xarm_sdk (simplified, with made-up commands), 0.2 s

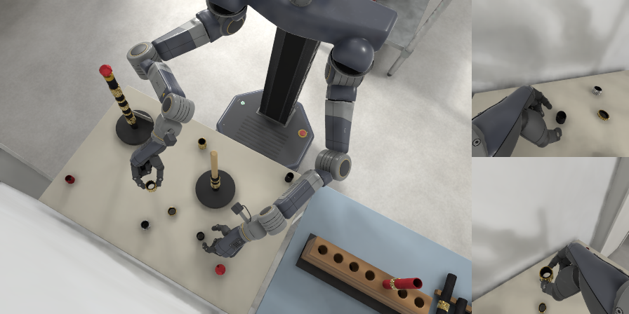R 668 -124 231, 49 41 -77, 64 -77 0, 14, tips 15 26 124, 15 66 125, 7 44 64, -10 41 57, -22 42 51. L 694 83 50, 0 -64 -77, -100 0 0, 27, tips 15 -18 124, 15 -75 125, 6 -43 74, -10 -40 66, -22 -39 60. Base. Camera 819 193 1202, -33 -14 -93, -49 87 4
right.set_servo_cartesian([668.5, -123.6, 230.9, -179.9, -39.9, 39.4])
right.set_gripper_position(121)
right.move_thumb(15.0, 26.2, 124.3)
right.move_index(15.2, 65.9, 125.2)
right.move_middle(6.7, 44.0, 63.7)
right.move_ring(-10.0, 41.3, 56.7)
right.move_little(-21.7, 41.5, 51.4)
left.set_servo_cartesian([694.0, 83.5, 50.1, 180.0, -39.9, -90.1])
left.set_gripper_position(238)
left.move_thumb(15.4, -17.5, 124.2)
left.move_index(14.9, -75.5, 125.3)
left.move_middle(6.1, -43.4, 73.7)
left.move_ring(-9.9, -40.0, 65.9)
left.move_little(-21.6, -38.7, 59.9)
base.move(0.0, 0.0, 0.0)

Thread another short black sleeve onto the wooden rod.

right.set_servo_cartesian([631.7, -108.8, 268.4, -179.7, -40.6, 48.6])
right.set_gripper_position(0)
right.move_thumb(16.0, 37.0, 122.0)
right.move_index(16.1, 55.7, 122.8)
right.move_middle(6.7, 44.3, 63.0)
right.move_ring(-10.4, 42.7, 56.0)
right.move_little(-21.5, 41.9, 50.5)
left.set_servo_cartesian([693.8, 83.5, 49.7, 180.0, -39.9, -90.1])
left.set_gripper_position(236)
left.move_index(14.9, -74.3, 124.9)
left.move_middle(5.8, -43.6, 73.7)
left.move_ring(-10.0, -40.0, 65.8)
left.move_little(-21.4, -38.7, 60.0)
base.move(-0.1, -0.1, 0.0)
